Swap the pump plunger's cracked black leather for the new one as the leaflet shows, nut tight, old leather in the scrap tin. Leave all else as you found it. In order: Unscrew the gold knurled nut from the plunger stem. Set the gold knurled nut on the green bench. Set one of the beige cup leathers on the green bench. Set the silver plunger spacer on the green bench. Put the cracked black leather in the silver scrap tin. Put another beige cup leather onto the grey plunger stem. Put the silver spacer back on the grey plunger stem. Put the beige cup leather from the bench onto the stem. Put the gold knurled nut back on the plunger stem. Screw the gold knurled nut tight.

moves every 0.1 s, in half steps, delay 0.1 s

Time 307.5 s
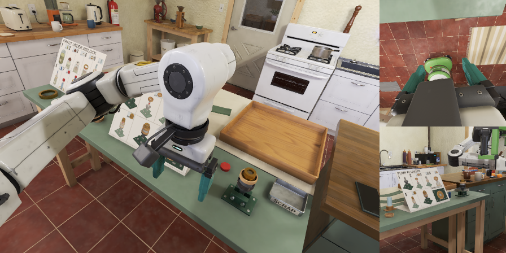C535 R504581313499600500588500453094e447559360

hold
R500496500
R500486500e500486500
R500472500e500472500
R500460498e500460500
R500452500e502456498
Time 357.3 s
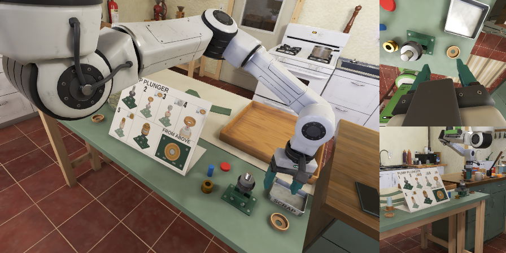C535 R578613343501600500598499481063e519522388

R422492556e431472547
R438510546e445488536
R456524533e464508524
R477542516
R493554505500500502460
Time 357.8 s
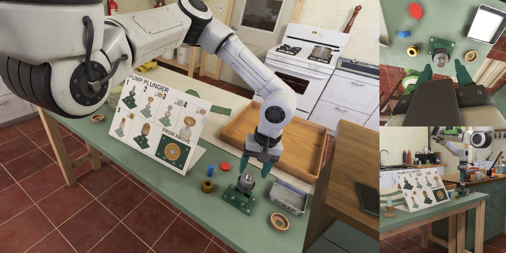C535 R562614355501600500598499481058e503517399

R500550498500500500460
R500534498500500500460
R500516500
R500504500502500500460
R500502500502500500490
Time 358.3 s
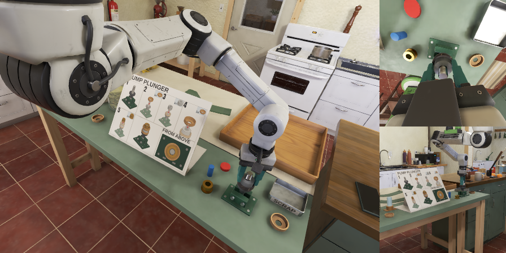C535 R562624355500600500598500481043e504525400

R500502500500500500490
R500502500500500500490
hold
hold
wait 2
R500482500e500482498
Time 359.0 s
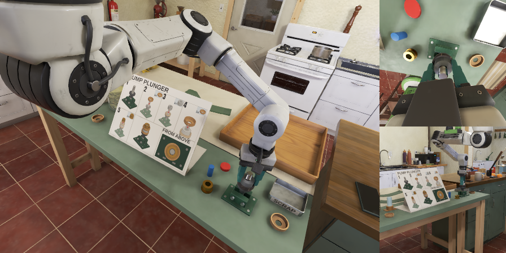C535 R562624355500600500598500481043e505525399

R500458500e494466501
R500430500e485450504
R498416498
R501434482
R504462462
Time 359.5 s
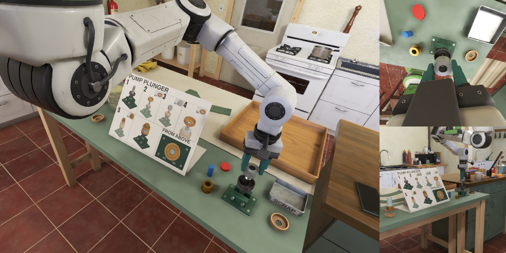C535 R561609355500600500598500482043e502516400

R506484438
R507496418e550496466
R508518412e559508459
R509540420e559526459
R506564440e550546466
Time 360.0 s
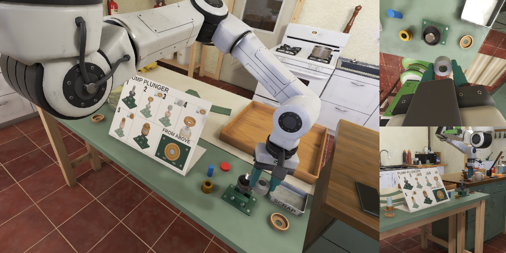C535 R563609336500600501598500481043e512514393

R503580458e539554472
R500590476e528558480
R500590490e521562485
R500586498e512558488
R500580498e508558489
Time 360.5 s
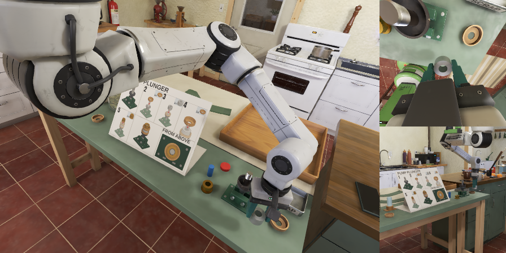C535 R564632328499600500598501481043e523529385

R500558500e506540491
R500542500500500498512e506526491
R500526500
R500516500
hold
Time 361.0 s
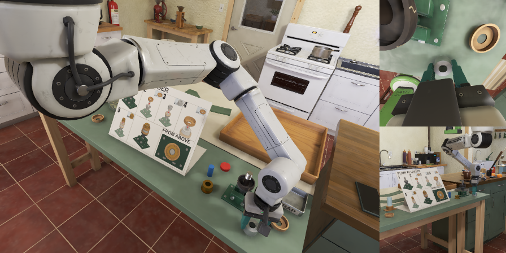C535 R564645328500600501598500482043e524539383

hold
hold
R498500500
hold
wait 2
R500484500
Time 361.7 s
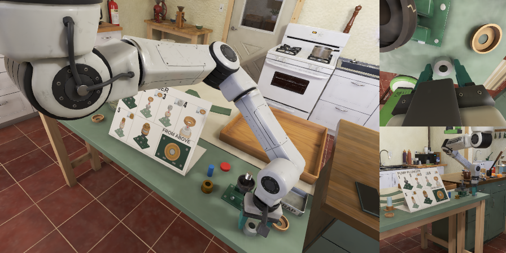C535 R564646328500600501598500482055e524540383

R500466500
R502438500e494458511
R500416500e491438515
R499400508
R497396518500500502516e474430524
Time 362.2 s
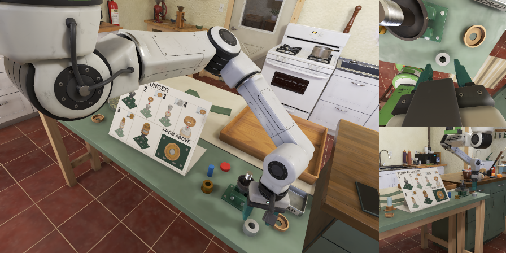C535 R564631328501600500598499482055e523531385

R495406540e460434532
R494422564e447446540
R492452586e438466544
R490480598e436482544
R492506584500500500500
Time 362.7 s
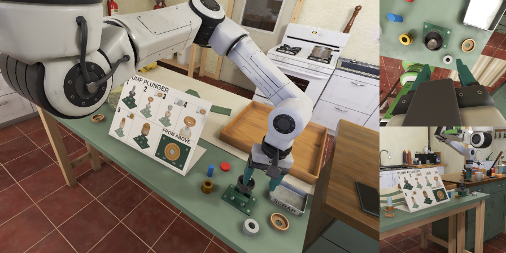C535 R563611344500600500598500482070e511516394

R494524560
R497552532
R498572510500500500460e508546501
R500568500500500500460e517542493
R500548498500500500460
